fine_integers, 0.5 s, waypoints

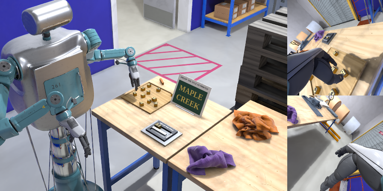R 449 -165 279, 0 0 -100, 100 0 0, 96, tips 15 -12 123, 21 106 124, 4 106 125. L 23 557 67, 0 0 -100, -94 34 0, 21, tips 15 -22 124, 15 -72 125, 7 -44 74. Base. Camera 1453 -781 1274, -60 59 -54, 71 71 -1
44867,-16451,27882,-22218,-22209,-7,9600,1502,-1202,12308,2122,10562,12426,404,10631,12533,2266,55725,6703,-18004,25691,43,2058,1521,-2211,12413,1530,-7171,12516,664,-4369,7393,0,0,0

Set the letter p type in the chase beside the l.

44870,-16451,27877,-22217,-22209,-7,9600,1500,-1198,12309,2123,10560,12426,403,10630,12534,2365,55733,3252,-18116,25613,43,1760,1521,-2411,12413,1530,-7071,12516,663,-4375,7411,4,0,-1
